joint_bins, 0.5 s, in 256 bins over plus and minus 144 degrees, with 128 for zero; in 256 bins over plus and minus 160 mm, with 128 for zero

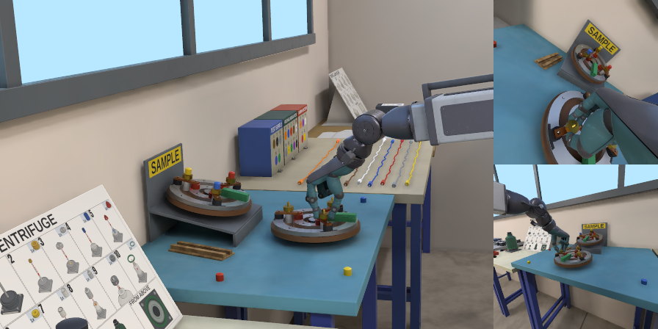R joints 14 81 15 -2 -45 5, 633 -131 923, -1 1 -100, 96 -29 -1, 16, tips 13 31 122, 24 62 123, 6 62 122, -8 28 65, -17 31 57. Torso joints 700. Base. Camera 368 1379 1369, 28 -94 -21, -96 -27 -4

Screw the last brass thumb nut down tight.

119 129 173 101 102 190 3 129 128 128 128 128 128 128 128 128 128 129 128 128 128 128 128 128 128 128
